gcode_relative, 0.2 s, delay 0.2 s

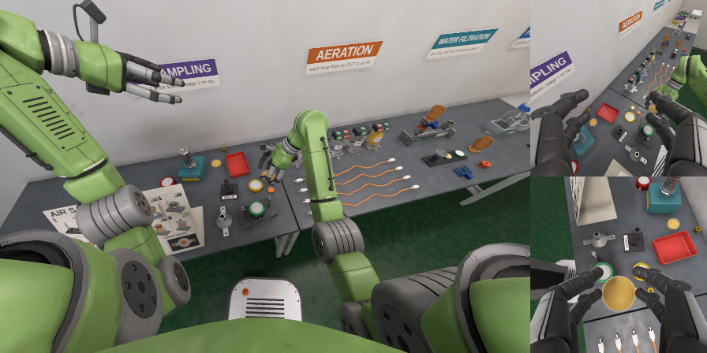R 497 14 246, -4 50 -87, 100 9 1, 40, tips 18 -28 146, 18 28 146, -18 33 147, -18 -33 147. L 517 250 570, 62 -54 -57, -66 -75 0, 85, tips 18 50 147, 18 -50 147, -18 -50 147, -18 50 147. Base. Camera 106 3 784, 57 2 -82, 3 -100 0

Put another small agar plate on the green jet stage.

T1 G91 G1 X-19.6 Y16.0 Z-33.3 A-0.1 B-0.1 C1.7 S40.0
T2 G91 G1 X-0.4 Y0.3 Z0.1 A0.0 B0.0 C0.0 S84.9
